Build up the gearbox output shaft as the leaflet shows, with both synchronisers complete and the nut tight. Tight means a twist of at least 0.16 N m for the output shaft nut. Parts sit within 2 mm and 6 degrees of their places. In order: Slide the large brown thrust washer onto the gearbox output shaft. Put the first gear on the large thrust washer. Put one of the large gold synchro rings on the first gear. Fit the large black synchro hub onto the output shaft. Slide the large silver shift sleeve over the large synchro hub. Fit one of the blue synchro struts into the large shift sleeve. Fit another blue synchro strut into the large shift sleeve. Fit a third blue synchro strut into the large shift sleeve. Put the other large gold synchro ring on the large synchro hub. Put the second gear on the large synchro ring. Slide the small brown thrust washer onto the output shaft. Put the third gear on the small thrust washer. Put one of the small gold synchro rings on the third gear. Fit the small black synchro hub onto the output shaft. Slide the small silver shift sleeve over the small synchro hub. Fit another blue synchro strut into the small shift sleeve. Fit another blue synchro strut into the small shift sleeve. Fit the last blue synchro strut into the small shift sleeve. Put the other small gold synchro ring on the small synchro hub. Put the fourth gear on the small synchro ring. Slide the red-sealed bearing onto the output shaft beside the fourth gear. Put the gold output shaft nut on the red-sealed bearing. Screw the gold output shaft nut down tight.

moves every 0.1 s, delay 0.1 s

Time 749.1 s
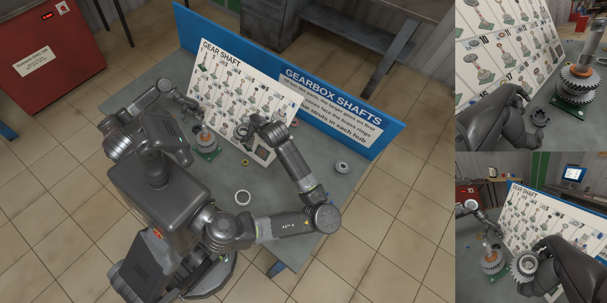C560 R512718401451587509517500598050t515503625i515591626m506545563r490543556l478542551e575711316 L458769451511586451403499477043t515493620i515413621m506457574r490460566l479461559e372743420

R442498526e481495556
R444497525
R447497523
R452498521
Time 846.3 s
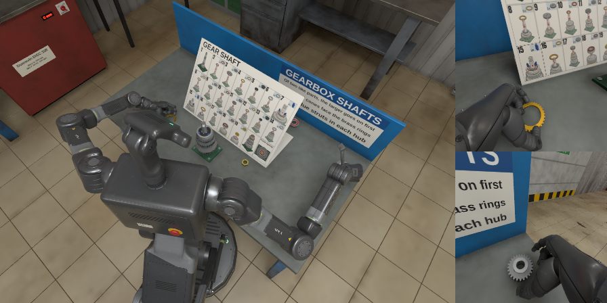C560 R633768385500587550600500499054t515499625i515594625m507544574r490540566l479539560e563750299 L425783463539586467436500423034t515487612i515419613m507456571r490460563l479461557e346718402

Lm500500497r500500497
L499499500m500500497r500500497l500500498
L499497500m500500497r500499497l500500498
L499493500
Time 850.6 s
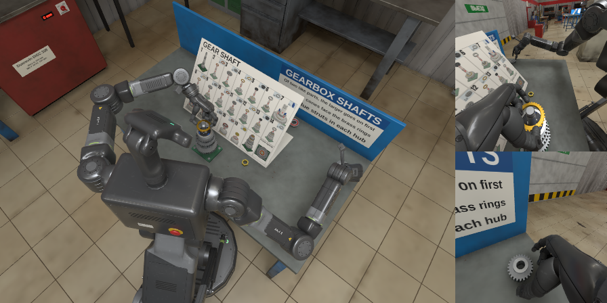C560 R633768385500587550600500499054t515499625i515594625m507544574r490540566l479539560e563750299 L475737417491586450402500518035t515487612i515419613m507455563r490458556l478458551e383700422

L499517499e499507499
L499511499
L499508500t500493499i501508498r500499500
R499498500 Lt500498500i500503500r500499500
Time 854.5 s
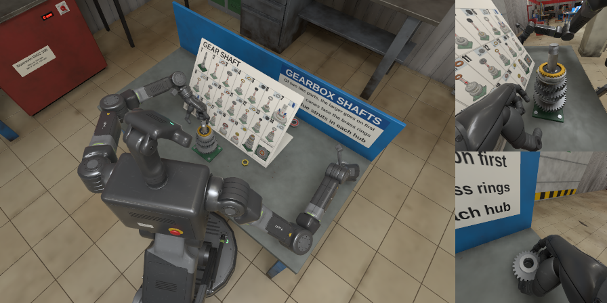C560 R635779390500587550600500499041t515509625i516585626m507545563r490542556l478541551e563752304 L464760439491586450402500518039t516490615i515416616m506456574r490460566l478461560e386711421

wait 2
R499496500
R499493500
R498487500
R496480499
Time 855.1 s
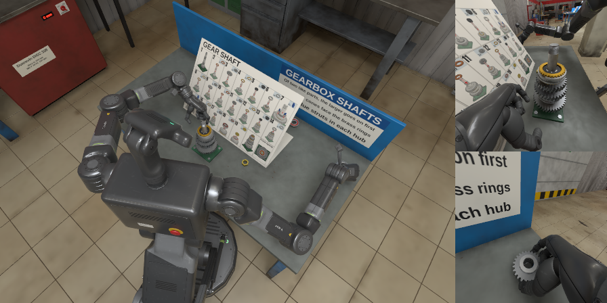C560 R635778391500587549600501499041t514509624i516585626m507545563r490542556l478541551e564751304 L464760439491586450402500518039t516490615i515416616m506456574r490460566l478461560e386711421

R489473499500497500500t504530495r500501500
R479466498500492500500
R468460499501488500500
R459458499501485500500e501490482
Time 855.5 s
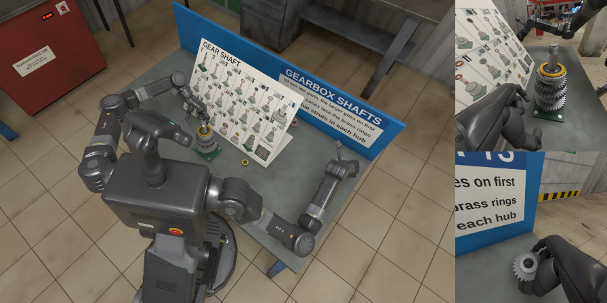C560 R627766390496587550600501508041t514509625i515585626m507545563r490543556l478541551e564749300 L464760439491586450402500518039t516490615i515416616m506456574r490460566l478461560e386711421

R454456499500483500500e502489483
R452455499500482500500e503489486
R451454499500481500500e504491491
R450455500500481500500e506490495
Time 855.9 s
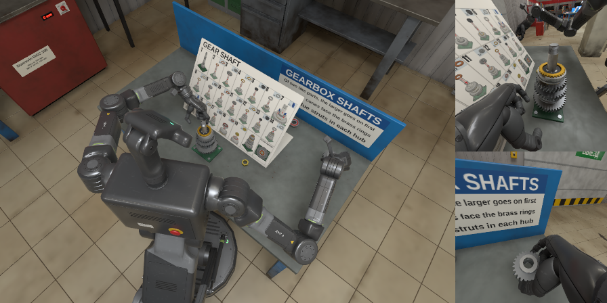C560 R608750390484587547595500531041t515509625i515585626m507545563r490543556l478541551e565745294 L464760439491586450402500518039t516490615i515416616m506456574r490460566l478461560e386711421

R450456501500481500500e508489498
R449457502500482501500e511488502
R447460503500481501500e513487506
R446463505500481501500e514486508
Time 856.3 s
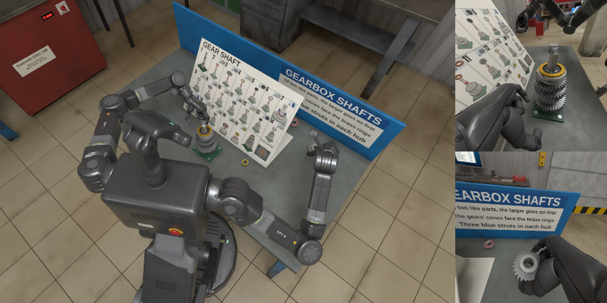C560 R588734390473587542584500554041t515509625i515585626m507545563r490543556l478541551e569740295 L464760439491586450402500518039t516490615i515416616m506456574r490460566l478461560e387711421

R444466507500481500500t505530495e516483511
R442468509501481500500
R440474511500480501500
R440477513500480501500
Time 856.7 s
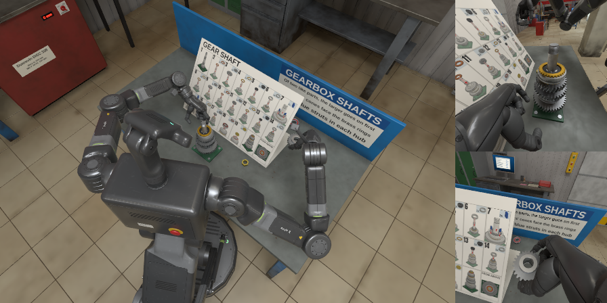C560 R565723393463587533567500574041t517509625i515585626m507545563r490543556l478541551e576733300 L464760439491586450402500518039t516490615i515416616m506456574r490460566l478461560e387711421

R439481514500481501500
R438484516501481501500
R438488518501481501500
R438491519501482501500t501530495
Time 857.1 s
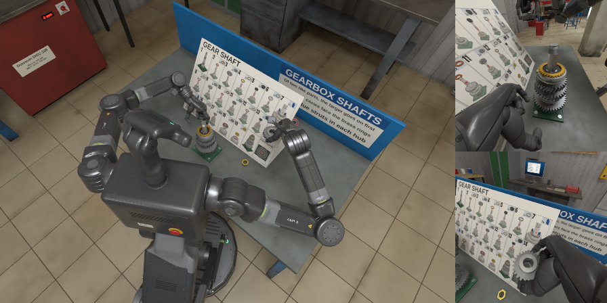C560 R540717398456587522545501589041t517509625i515585626m507545563r490543556l478541551e584717307 L464760439491586450402500518039t516490615i515416616m506456574r490460566l478461560e387711421

R437494520500482500500
R439495521501483500500e505401525
R439496522501483501500e493400535
R437496522501482502500e481412548
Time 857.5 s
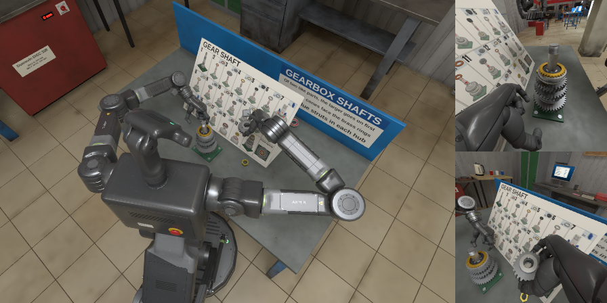C560 R515717405452587510522501598041t515509625i515585626m507545563r490543556l478541551e586679318 L464760439491586450402500518039t516490615i515416616m506456574r490460566l478461560e387711421

R437496523501482501500e474427557
R438497522501483501500e470446560
R440497521501484502500
R446497519501485502500
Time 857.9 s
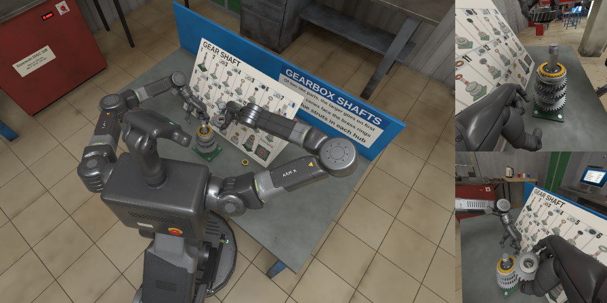C560 R490717413451587497497501600041t515509625i515585626m507545563r490543556l478541551e574654342 L464760439491586450402500518039t516490615i515416616m506456574r490460566l478461560e387711421

R457501516501488501500
R468507512501491501500e482500537
R482511507501495501500e495513526
R493511504e502515515
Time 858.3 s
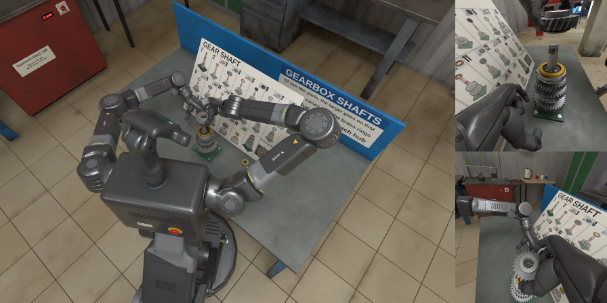C560 R476720417451587491484502599041t515509625i515585626m507545563r490543556l478541551e566652356 L464760439491586450402500518039t516490615i515416616m506456574r490460566l478461560e386711421

R499506501e502508506
hold
hold
hold
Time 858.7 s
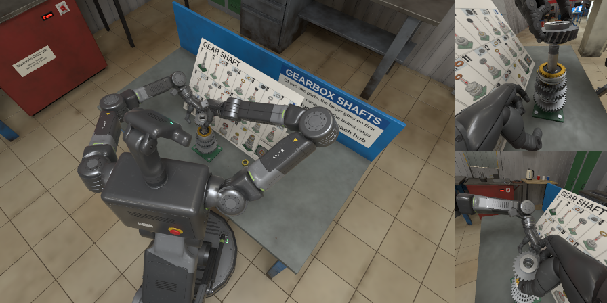C560 R476722418451587491484501599041t515509625i515585626m507545563r490543556l478541551e567654358 L464760439491586450402500518039t516490615i515416616m506456574r490460566l478461560e386711421

hold
R500503500
R500509500
R500511499
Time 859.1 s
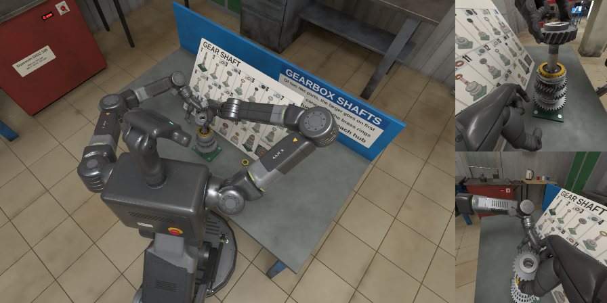C560 R476724418451587491484501599041t515509625i515585626m507545563r490543556l478541551e567655359 L464760439491586450402500518039t516490615i515416616m506456574r490460566l478461560e386711421

R500508499
R500505499
R499505499t504530495
R499503499
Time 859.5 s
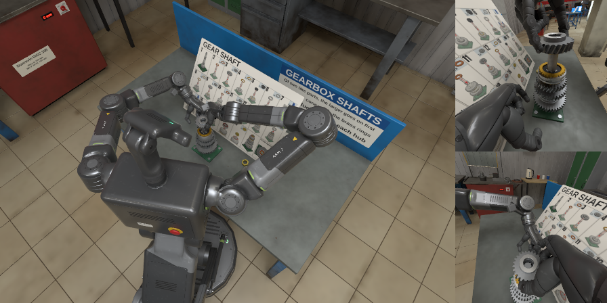C560 R476728418451587491484501599041t515509625i515585626m507545563r490543556l478541551e567657360 L464760439491586450402500518039t516490615i515416616m506456574r490460566l478461560e386711421

hold
hold
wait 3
R499498498
hold
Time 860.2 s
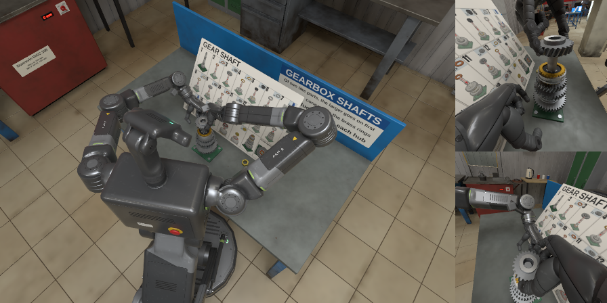C560 R476729418451587491484501599041t516509625i515585626m507545563r490543556l478541551e567658361 L464760439491586450402500518039t516490615i515416616m506456574r490460566l478461560e386711421

hold
hold
R500504499
R500511499
R499517499
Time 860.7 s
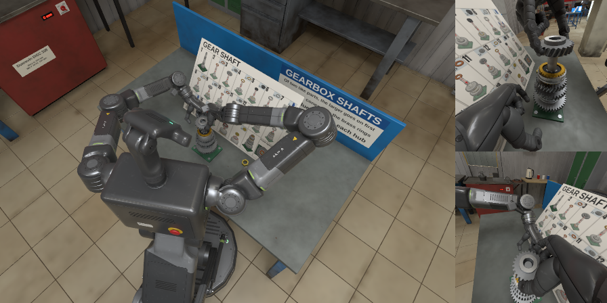C560 R476730418451587491484501599041t516509625i515585626m507545563r490543556l478541551e568660362 L464760439491586450402500518039t516490615i515416616m506456574r490460566l478461560e386711421

R499517499
R499514499
R499510499
R499506499
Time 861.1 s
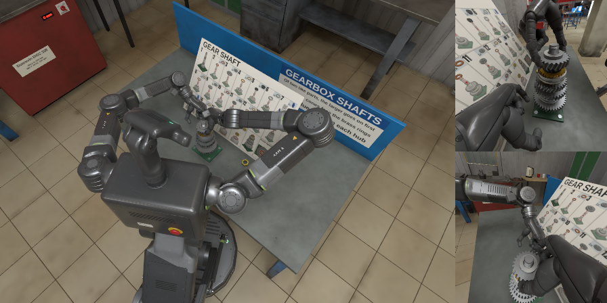C560 R476737418451587491484501599041t516509625i515585626m507545563r490543556l478541551e569665365 L464760439491586450402500518039t516490615i515416616m506456574r490460566l478461560e386711421

R499505499t502523497i502477497
R499502499t500508500i500492500
Rt500499500i500501500
Rt500499500
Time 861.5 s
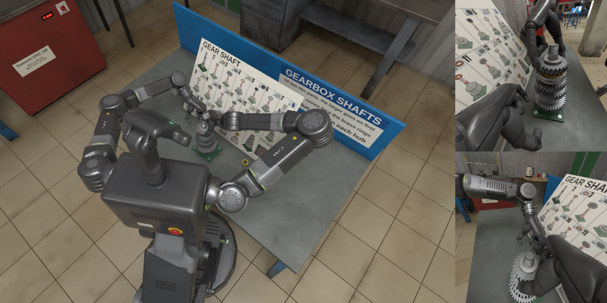C560 R476739418451587492484500599043t515507625i515586626m507545563r490543556l478541551e569667365 L464760439491586450402500518039t516490615i515416616m506456574r490460566l478461560e386711421

Rt500499500i500502500
Rt500498500i500502500
Rt500494500i500505500m500500502r500499501l500499501
Rt500491500i500509500m500499506r500498504
Rt500494500i500507500m500500506r500499504l500499504
Rm500500506r500499507
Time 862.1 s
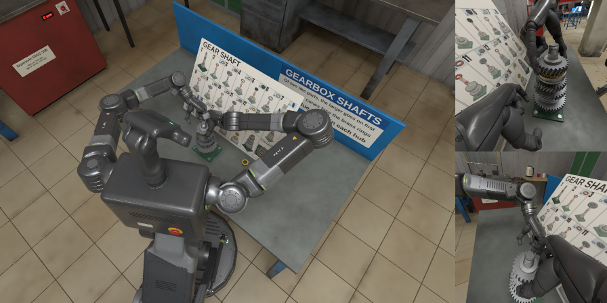C560 R476739418451587491484501599057t515498625i515595626m507544568r490541559l478540552e569667365 L464760439491586450402500518039t516490615i515416616m506456574r490460566l478461560e386711421

Rm500500505l501499506
Rm500499504r500499505
Rm500500503r500500502l501499504
Rr500500501
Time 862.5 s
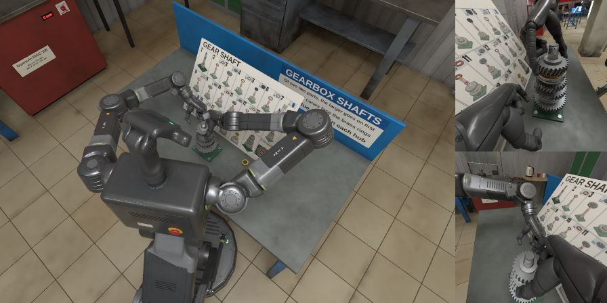C560 R476739418451587491484501599057t515498625i515596626m507544574r490540566l479539559e569667365 L464760439491586450402500518039t516490615i515416616m506456574r490460566l478461560e386711421

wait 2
R502494500
R506488500
R516488502
R525492503
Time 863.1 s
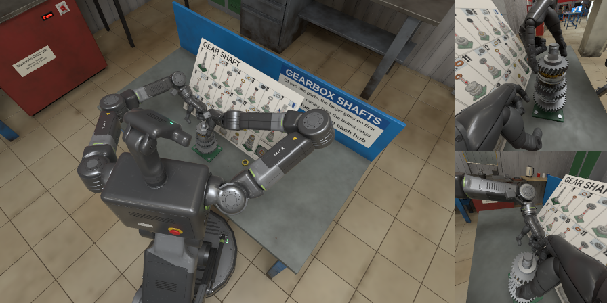C560 R478737418451587491484501599057t515498625i515596626m507544574r490540566l479539559e570663362 L464760439491586450402500518039t516490615i515416616m506456574r490460566l478461560e386711421

R531494504
R531495504
R525496503
R517497502
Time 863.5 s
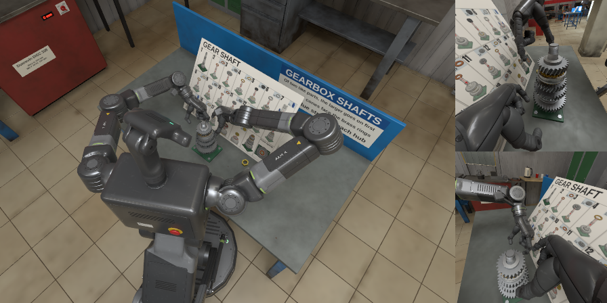C560 R490735420451586492484500599057t515498625i515596626m507544574r490540566l479539559e572658353 L464760439491586450402500518039t516490615i515416616m506456574r490460566l478461560e386711421

R508498500
hold
hold
hold
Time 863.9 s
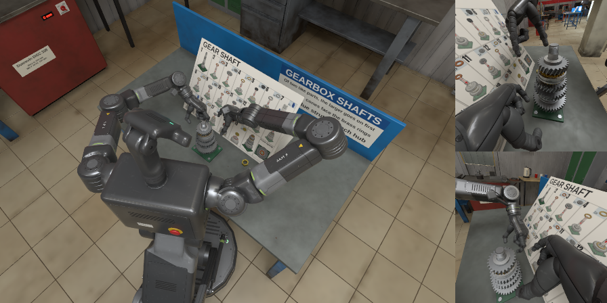C560 R494734421451587491484501599057t515498625i515596626m507544574r490540566l479539559e572658352 L464760439491586450402500518039t516490615i515416616m506456574r490460566l478461560e386711421

R499498500
R503497500502500498500
R510494502504499496500e505503492
R519491502506499493500e508504485
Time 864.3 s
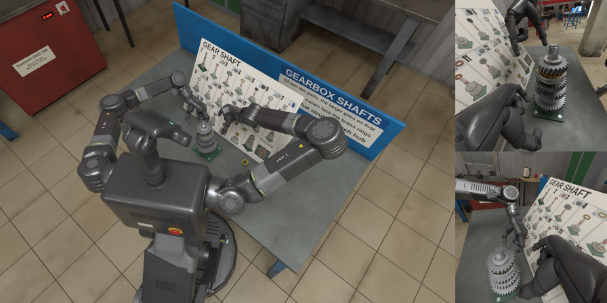C560 R496734421453588493483498599057t515498625i515596626m507544574r490540566l479539559e573659350 L464760439491586450402500518039t516490615i515416616m506456574r490460566l478461560e386711421

R527487503507499490500e511507480
R534484502509498486500e512509475
R540481501509496484500e514512470
R545480498509495483500e515517466
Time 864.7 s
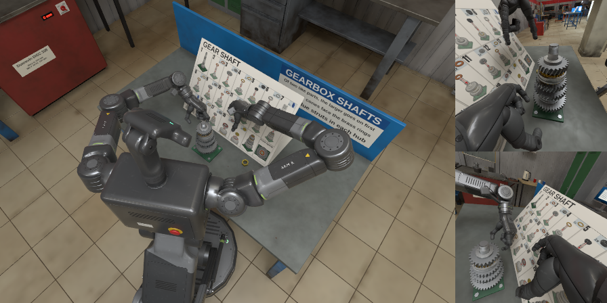C560 R510728423469595503479490597057t515498625i515596626m507544574r490540566l479539559e578662340 L464760439491586450402500518039t516490615i515416616m506456574r490460566l478461560e387711421

R549478494509494481500e515521463
R550478488508493480500e513524463
R550479484507491480500e512530463
R547482480505489481500e511536466
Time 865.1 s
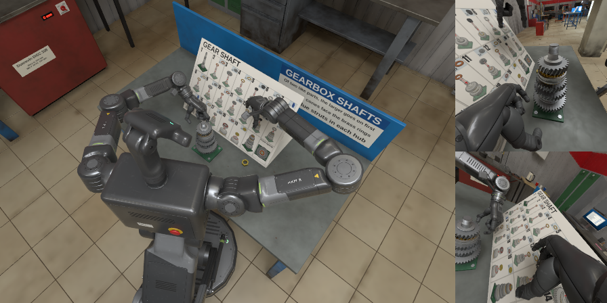C560 R531720420493599513467485593057t515498625i515596626m507544574r490540566l479539559e584672325 L464760439491586450402500518039t516490615i515416616m506456574r490460566l478461560e387711421

R543485476504487482500e509541469
R538487474503486483500
R533491473503484484500
R527494474503482486500
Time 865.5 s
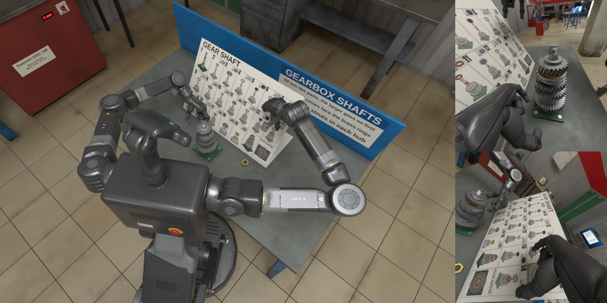C560 R548715411512597520447490584057t515498625i515596626m507544574r490540566l479539559e587690314 L464760439491586450402500518039t516490615i515416616m506456574r490460566l478461560e387711421

R521496476502480487500
R516498478502480489500e498540495
R511500481503481491500e496538501
R507501484503483492500e496535502
